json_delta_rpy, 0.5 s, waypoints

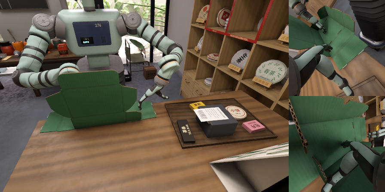R 460 -68 891, 41 -33 -85, -13 90 -41, 81, tips 10 -31 88, 18 109 90, 4 111 90. L 466 249 911, 7 22 -97, 0 98 22, 81, tips 13 31 89, 18 -110 89, 3 -110 91. Base. Camera 1007 64 1336, -81 20 -55, 24 97 0

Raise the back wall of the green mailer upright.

{"right": {"position": {"x": 3.6, "y": -1.6, "z": -13.3}, "rotation": {"roll": -0.4, "pitch": 0.4, "yaw": 0.0}, "thumb": {"thumb_x": 4.0, "thumb_y": 2.0, "thumb_z": 2.0}, "index": {"index_x": 5.0, "index_y": 3.9, "index_z": -2.9}, "middle": {"middle_x": -0.9, "middle_y": 0.1, "middle_z": -0.1}}, "left": {"position": {"x": 54.1, "y": -8.4, "z": -28.0}, "rotation": {"roll": -2.3, "pitch": -2.1, "yaw": -0.4}, "thumb": {"thumb_x": 0.0, "thumb_y": 0.3, "thumb_z": -0.3}, "index": {"index_x": -0.8, "index_y": 0.3, "index_z": 0.4}, "middle": {"middle_x": 0.0, "middle_y": -0.6, "middle_z": -0.2}}, "base": {"forward": -0.1, "left": 0.1, "turn_left": 0.0}}
